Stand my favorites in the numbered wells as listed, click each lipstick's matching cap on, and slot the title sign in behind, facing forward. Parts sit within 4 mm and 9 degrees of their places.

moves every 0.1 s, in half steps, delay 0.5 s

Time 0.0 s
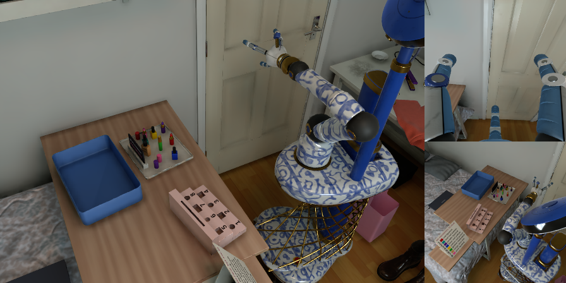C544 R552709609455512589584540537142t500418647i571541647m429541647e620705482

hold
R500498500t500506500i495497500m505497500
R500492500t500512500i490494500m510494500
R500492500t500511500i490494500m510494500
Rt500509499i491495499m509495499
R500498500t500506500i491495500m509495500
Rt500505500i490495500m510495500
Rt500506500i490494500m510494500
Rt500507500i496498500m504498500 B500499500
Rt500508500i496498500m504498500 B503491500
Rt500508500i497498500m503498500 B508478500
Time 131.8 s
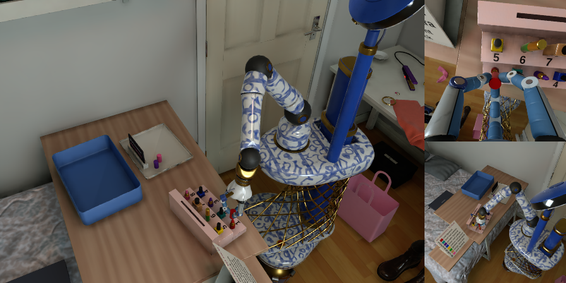C544 R523803470483597483475513596015t500484645i513507645m487508645e543696548

hold
R500504500499500498500
R500510500500500496500
R500516500
R500520500
R501526502t500522487i474484481m525485482
R500530500
R502530499
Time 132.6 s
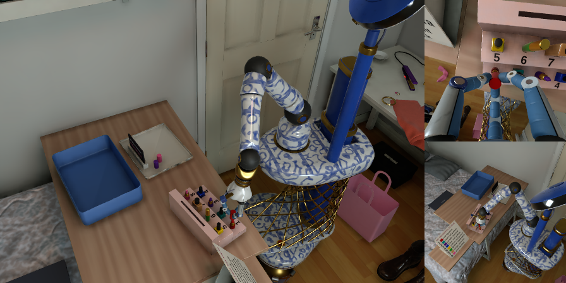C544 R523804470484597483475513596015t500484645i513507645m487508645e542697548

R503526501
R502522504
R499510498
hold
hold
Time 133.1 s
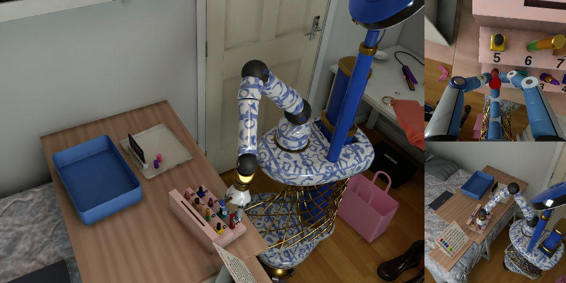C544 R523810470485597483475513596015t500484645i513508645m486508645e539700546

hold
hold
R500506500
R500512500
R499518498
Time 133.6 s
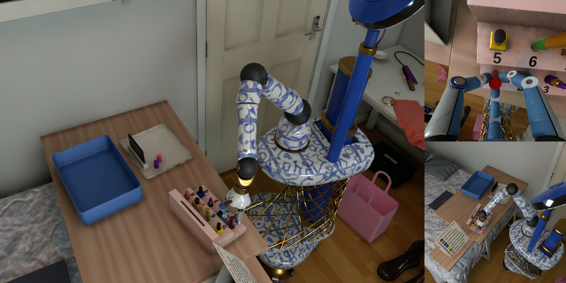C544 R523814470485597483475513596015t500484645i514507645m487507645e538701544

R498522501
R498526501m524485484
R497528499i472485480m526485481
hold
R497520499
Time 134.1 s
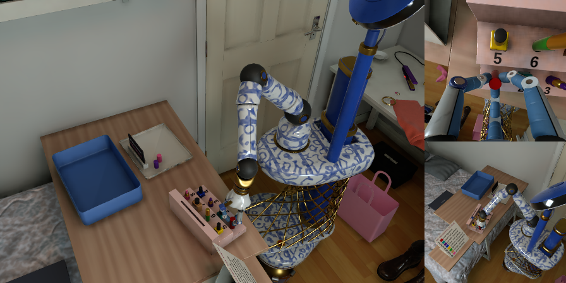C544 R523815470485597483475513596015t500484645i514507645m487507645e538702543

Rm525486483
R496518497
hold
hold
R496522497
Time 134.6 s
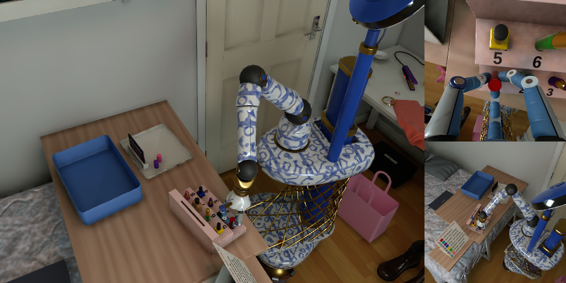C544 R523817470485597483475513596014t500484645i515506645m488507643e537703542

R496524497
R496524497
R496524497
hold
hold
R495526498
R495530498
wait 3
R496508497
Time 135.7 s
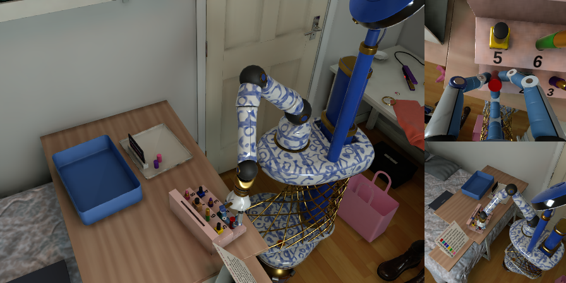C544 R524817470485597482475513596014t500484645i516506645m489506642e537703542

R496498497
R497488499
R497482499
R499486498
R499494498
hold
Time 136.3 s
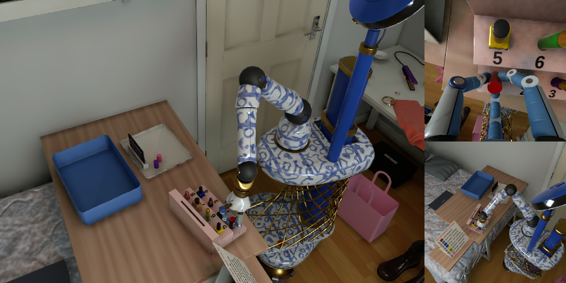C544 R523819470485597483475513596014t500484645i516506645m489507642e537704542

hold
hold
R497504499
R498508501
R499512498
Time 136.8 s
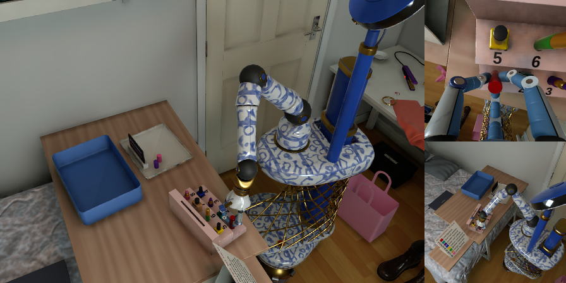C544 R523816470485597483475513596014t500484645i515507645m488507643e538702543

R499512498
hold
Rt500521488i472484480m525485482
hold
hold
Rt500511494i485492491m514492492
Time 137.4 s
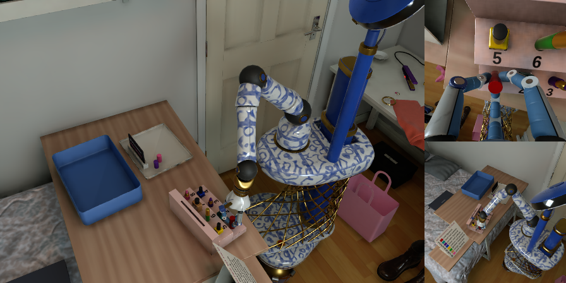C544 R523818470485597483475513596014t500484645i515507645m488507643e537703542

Rt500501500i499500500m501500500
Rt500499500i500501500m499500500
Rt500499500i501501500m498501500
Rt500498499i501501499
R500502500m499501500
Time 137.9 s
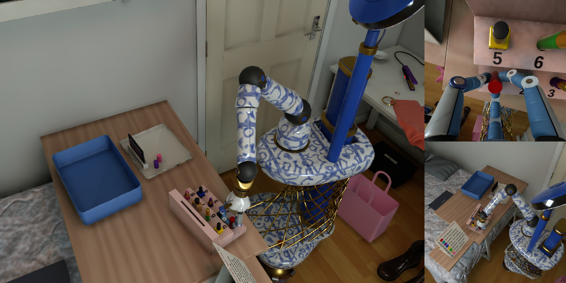C544 R523818470485597483475513596014t500484645i515506645m488507643e537703542

hold
Rm499500500
hold
hold
R500488500
R500472500
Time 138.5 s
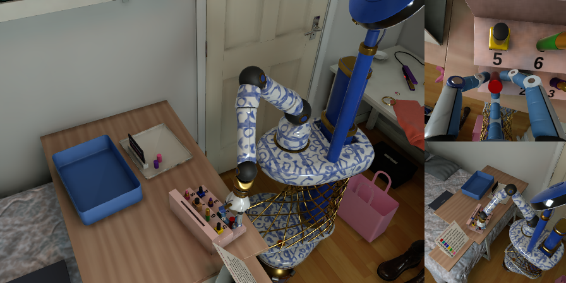C544 R523818470485597483475513596020t500481645i518508645m486509643e537703542

R498448501
R496428505498500501500t500496501i503502501m497502501
R482424523496502505500t500493501i506504501m493504502
R466436543492504511500t500493501i506505501
R448464561489506514500i504504501m494503502
R438494572487508518500
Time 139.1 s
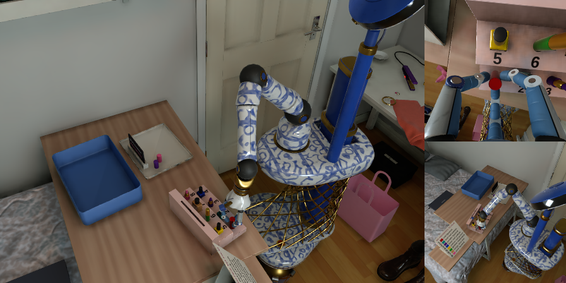C544 R523814470485597483475513596021t500480645i518508645m485509643e538702543

R432508578486508521500m497501501
R434508577486508521500t500499501m498501501
R442506566488506515500
R452504554490506512500
R455504553491506514500
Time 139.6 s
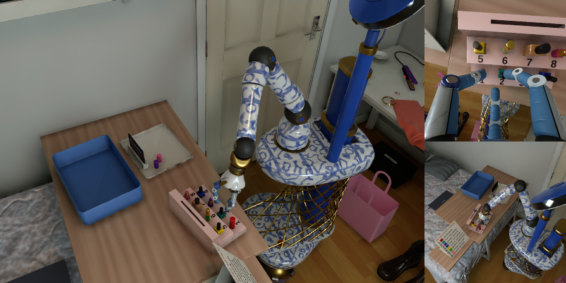C544 R514799480476594476477518596036t500473646i524513646m478513646e546692556

R458504553494506510500
R456506554495506507500
R449506558495506507500
R441504564495506507500
R435504570497506506500
